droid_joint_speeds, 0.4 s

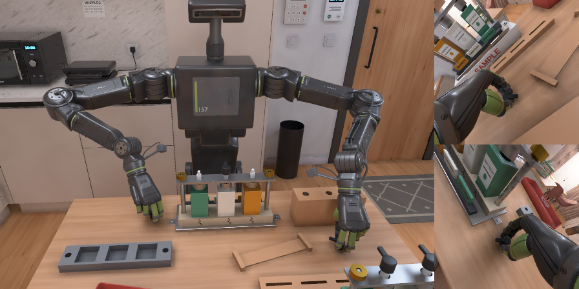R joints 79 70 -103 128 -133 44 -137, 397 -204 15, 0 0 -100, 84 54 0, 12, tips 15 33 123, 24 60 125, 6 61 125, -10 43 56, -22 42 50. L joints 75 66 -92 99 58 -44 40, 532 326 16, 0 -1 -100, -99 12 -1, 12, tips 16 -33 123, 24 -59 125, 5 -62 124, -11 -43 56, -22 -42 51. Torso joints 465. Base. Camera 1160 -41 664, -88 4 -47, 4 100 0

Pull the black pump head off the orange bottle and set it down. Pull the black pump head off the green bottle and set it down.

[-0.02, 0.00, 0.00, -0.01, -0.02, -0.02, 0.01, 1.00, 0.001, 0.004, -0.003, 0.000, 0.000, 0.000, 0.000, 0.000, 0.000, 0.000, 0.000, 0.000, 0.000, 0.000, 0.000, 0.00, 0.00, 0.00, 0.00, 0.00, 0.00, 0.00, 1.00, 0.000, 0.000, 0.000, 0.000, 0.000, 0.000, 0.000, 0.000, 0.000, 0.000, 0.000, 0.000, 0.000, 0.000, 0.000, 0.000, 0.000, 0.000, 0.000]
